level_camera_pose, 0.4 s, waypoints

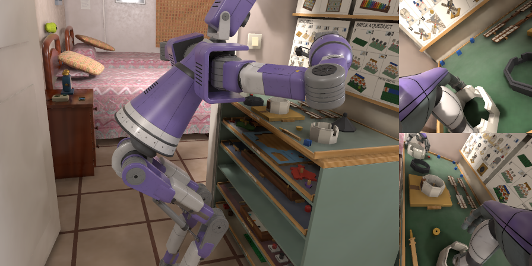R 442 259 1156, 1 100 0, 47 0 88, 51, tips 15 14 125, 24 80 125, 6 80 125, -10 40 66. L 243 372 1751, 0 100 0, -95 0 -32, 96, tips 15 10 124, 24 -104 125, 7 -104 126, -10 -41 66. Base. Camera 1235, 2 35 94, 100 -5 0
R610565539501600500547500588051t500500500i500500500m500500500r500500500 L561593688500600500405500468096t500500500i500500500m500500500r500500500 B500500500

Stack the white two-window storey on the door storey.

L561593688500600500405500468081t500497501i500499500m500506500
